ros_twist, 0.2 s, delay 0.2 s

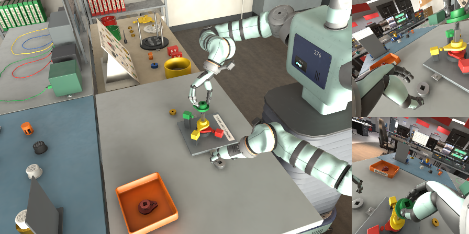R 475 -44 156, 2 40 -92, 100 -6 -1, 23, tips 13 22 104, 20 58 105, 5 58 105. L 467 147 55, -6 -35 -93, -99 17 0, 48, tips 13 -9 104, 20 -70 105, 6 -70 105. Base. Camera 736 682 754, -16 -74 -65, -96 27 -7

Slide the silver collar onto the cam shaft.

right_twist: {linear: {x: -0.001, y: 0.002, z: -0.053}, angular: {x: -0.21, y: 0.00, z: 0.04}}
right_gripper: {position: 0.008}
right_thumb: {thumb_x: 0.000, thumb_y: -0.005, thumb_z: 0.005}
right_index: {index_x: 0.000, index_y: 0.000, index_z: 0.000}
right_middle: {middle_x: 0.000, middle_y: 0.000, middle_z: 0.000}
left_twist: {linear: {x: 0.019, y: -0.055, z: -0.071}, angular: {x: 0.01, y: 0.02, z: 0.00}}
left_gripper: {position: 0.048}
left_thumb: {thumb_x: 0.000, thumb_y: 0.000, thumb_z: 0.000}
left_index: {index_x: 0.000, index_y: 0.000, index_z: 0.000}
left_middle: {middle_x: 0.000, middle_y: 0.000, middle_z: 0.000}
cmd_vel: {linear: {x: 0.000, y: 0.000}, angular: {z: 0.00}}
